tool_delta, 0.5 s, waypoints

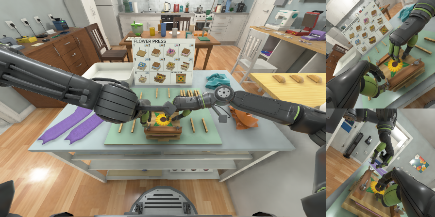R 36 378 308, -50 87 1, -87 -50 1, 12, tips 15 33 124, 24 61 125, 6 60 126, -10 40 66, -21 39 60. L -65 341 257, 1 100 0, -7 0 -100, 13, tips 15 -33 125, 24 -60 125, 6 -61 126, -10 -41 66, -22 -39 59. Base. Head 0 46. Camera 1258, 0 72 70, 100 0 0

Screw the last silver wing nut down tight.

R500498502500500500507t498493502i500500500r500500500l500500500 L504504505500500389499t500500500i500501500m500500500r500500500l501500499 B500500500 E500500
